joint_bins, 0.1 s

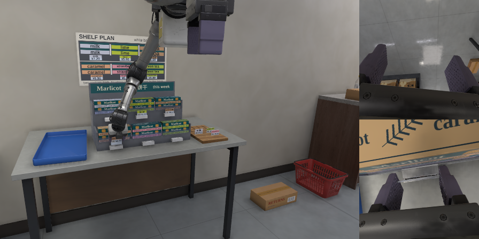R joints 28 29 -95 82 13 -88 -26, 313 -248 75, 18 -57 -80, -96 -29 -1, 59. L joints 91 33 91 124 90 88 23, 48 622 544, 0 0 -100, 0 -100 0, 94. Torso joints 644. Base. Camera 152 1077 529, -14 -96 -25, -99 13 3

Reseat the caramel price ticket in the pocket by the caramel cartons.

129 127 127 127 128 125 125 147 128 128 128 128 128 128 128 255 128 128 128 128
